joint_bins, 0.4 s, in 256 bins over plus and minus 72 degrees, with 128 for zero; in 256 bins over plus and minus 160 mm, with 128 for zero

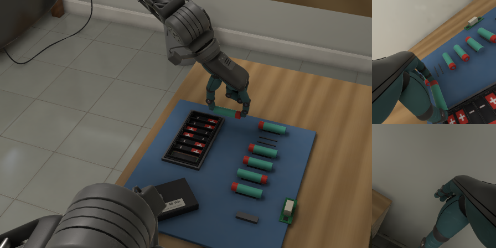R joints 15 38 4 114 36 -89 11, 535 -382 309, 0 0 -100, 100 0 0, 96, tips 15 -12 123, 21 106 124, 4 106 125, -13 107 122. L joints -38 45 -6 128 5 -49 42, 331 303 70, 1 0 -100, -100 0 -1, 40, tips 15 -8 125, 15 -83 125, 6 -44 64, -10 -42 56. Torso joints 504. Camera 578 -591 830, -28 70 -66, 93 36 -1

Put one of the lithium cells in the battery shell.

128 128 128 128 128 128 128 255 128 128 128 128 128 128 128 128 128 128 128 128 107 125 136 133 120 138 131 68 128 128 128 128 128 128 128 127 128 127 127 128 128
